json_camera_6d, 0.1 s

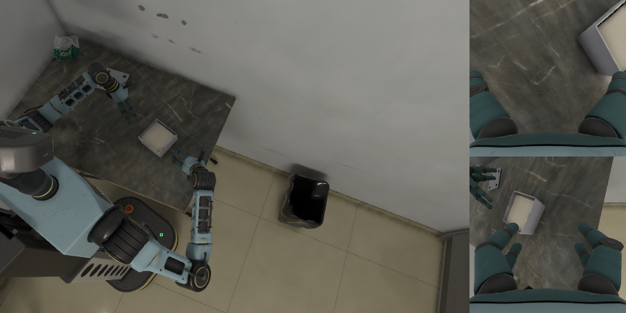R -189 4 1221, -38 -36 85, 82 29 49, 88, tips 19 -51 131, 19 53 131, -19 54 131, -19 -53 131. L -451 -227 1349, 32 42 85, 22 84 -50, 112, tips 19 93 114, 19 -94 113, -19 -95 113, -19 94 113. Base. Camera 2024, 8 -36 -93
{"right": {"position": [-0.189, 0.004, 1.221], "rotation": [0.424, -0.887, -0.183, 0.823, 0.294, 0.486], "gripper": 0.088, "thumb": [0.019, -0.051, 0.131], "index": [0.019, 0.053, 0.131], "middle": [-0.019, 0.054, 0.131], "ring": [-0.019, -0.053, 0.131]}, "left": {"position": [-0.451, -0.227, 1.349], "rotation": [0.922, -0.344, -0.178, 0.218, 0.840, -0.497], "gripper": 0.112, "thumb": [0.019, 0.093, 0.114], "index": [0.019, -0.094, 0.113], "middle": [-0.019, -0.095, 0.113], "ring": [-0.019, 0.094, 0.113]}, "base": [0.000, 0.000, 0.000]}

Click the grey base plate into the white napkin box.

{"right": {"position": [-0.190, 0.004, 1.226], "rotation": [0.505, -0.862, -0.045, 0.706, 0.383, 0.595], "gripper": 0.082, "thumb": [0.019, -0.048, 0.131], "index": [0.019, 0.048, 0.131], "middle": [-0.019, 0.049, 0.131], "ring": [-0.019, -0.048, 0.131]}, "left": {"position": [-0.489, -0.268, 1.371], "rotation": [0.833, -0.553, 0.022, 0.508, 0.750, -0.424], "gripper": 0.112, "thumb": [0.019, 0.094, 0.112], "index": [0.019, -0.095, 0.113], "middle": [-0.019, -0.095, 0.112], "ring": [-0.019, 0.094, 0.113]}, "base": [0.000, 0.000, 0.000]}
